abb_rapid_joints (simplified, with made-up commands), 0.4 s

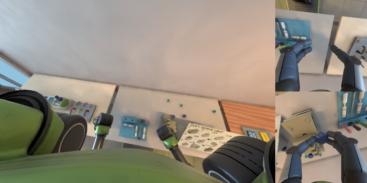R joints -36 -38 128 -31 -106 -44, 228 -191 189, 21 8 -97, 17 98 12, 25, tips 0 -21 145, 12 23 146, -12 20 146. L joints 2 -43 137 -40 -92 -94, 197 295 238, 0 0 -100, 0 100 0, 48, tips 0 33 145, 12 -32 146, -12 -32 147. Torso joints 838. Base. Camera 96 11 1022, 50 8 -86, 16 -99 0
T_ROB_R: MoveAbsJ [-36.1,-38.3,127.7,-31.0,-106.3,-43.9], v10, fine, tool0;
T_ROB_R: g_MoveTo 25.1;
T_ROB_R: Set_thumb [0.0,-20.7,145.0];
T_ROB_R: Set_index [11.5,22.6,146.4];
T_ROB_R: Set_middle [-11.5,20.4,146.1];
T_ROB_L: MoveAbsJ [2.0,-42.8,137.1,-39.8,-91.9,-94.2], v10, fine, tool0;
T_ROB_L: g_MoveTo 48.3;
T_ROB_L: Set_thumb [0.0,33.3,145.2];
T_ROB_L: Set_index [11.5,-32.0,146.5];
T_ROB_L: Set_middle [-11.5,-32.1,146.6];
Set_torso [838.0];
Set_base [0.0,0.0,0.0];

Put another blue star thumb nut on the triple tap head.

T_ROB_R: MoveAbsJ [-39.5,-43.7,125.8,-38.8,-92.8,-70.7], v150, fine, tool0;
T_ROB_R: g_MoveTo 10.4;
T_ROB_R: Set_thumb [0.0,-9.3,141.0];
T_ROB_R: Set_index [11.5,11.1,142.9];
T_ROB_R: Set_middle [-11.5,14.0,144.1];
T_ROB_L: Set_thumb [0.0,32.9,145.2];
T_ROB_L: Set_index [11.5,-32.1,146.4];
T_ROB_L: Set_middle [-11.5,-32.2,146.5];
Set_base [0.3,-0.1,0.0];
